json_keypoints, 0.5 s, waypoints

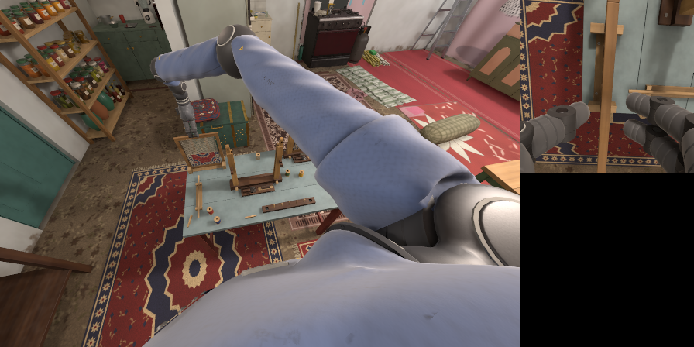R 1003 6 329, -3 1 -100, -98 21 3, 36, tips 0 -30 177, 15 29 178, -15 29 178. Base. Head -23 53. Camera 128 -32 996, 54 -23 -81, -40 -92 0
{"arm": {"points": [1006.1, 4.7, 448.8, 1030.2, 0.6, 328.0, 975.5, 12.1, 329.7], "thumb": [0.0, -29.9, 176.8], "index": [15.2, 28.6, 177.9], "middle": [-15.2, 28.5, 177.7]}, "base": [0.0, 0.0, 0.000], "head": [-0.407, 0.933]}

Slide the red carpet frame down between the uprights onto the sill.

{"arm": {"points": [1006.4, 3.8, 418.0, 1031.0, -0.4, 297.3, 975.9, 11.2, 298.9], "index": [15.2, 29.0, 178.7], "middle": [-15.2, 28.6, 177.7]}, "head": [-0.405, 0.933]}
